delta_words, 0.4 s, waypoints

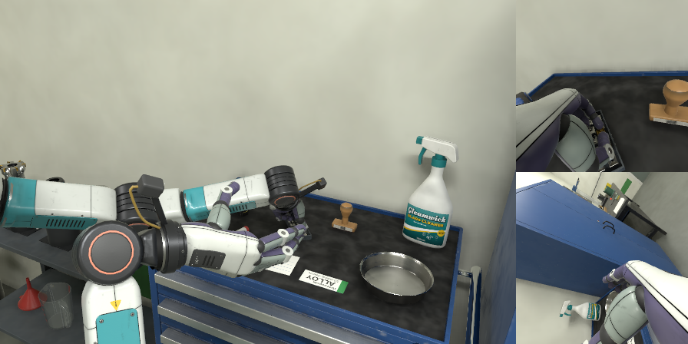R 16 298 540, 49 -9 87, 82 38 -42, 93, tips 15 -10 122, 21 103 119, 4 105 123, -13 105 119, -28 101 98. L 126 584 988, 39 92 8, 21 0 -98, 0, tips 18 -36 105, 19 -57 104, 7 -34 78, -8 -30 70, -17 -31 63. Camera 1560, 1 40 92, 100 -2 0

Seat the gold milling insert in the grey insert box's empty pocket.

R right 0 tipaway 0 L right 2 down 11 away 1 tipaway 0 open 1t500498498i500503498m500500501r500500499l501500500
